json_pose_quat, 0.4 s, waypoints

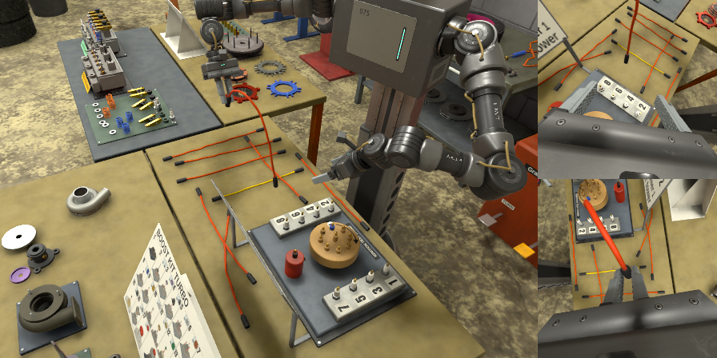R 505 -288 1193, 18 48 -86, 97 -22 8, 15. L 449 90 1087, 10 -70 -70, -99 -11 -3, 100. Base. Camera 1221 587 1876, -53 -51 -68, -70 71 2
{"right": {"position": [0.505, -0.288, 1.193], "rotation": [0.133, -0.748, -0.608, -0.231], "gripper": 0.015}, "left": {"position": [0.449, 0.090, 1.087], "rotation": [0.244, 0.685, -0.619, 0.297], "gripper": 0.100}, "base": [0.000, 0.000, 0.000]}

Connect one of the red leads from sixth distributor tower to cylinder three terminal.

{"right": {"rotation": [0.134, -0.747, -0.608, -0.231], "gripper": 0.000}, "left": {"position": [0.446, 0.004, 0.995], "rotation": [0.221, 0.709, -0.625, 0.240]}}
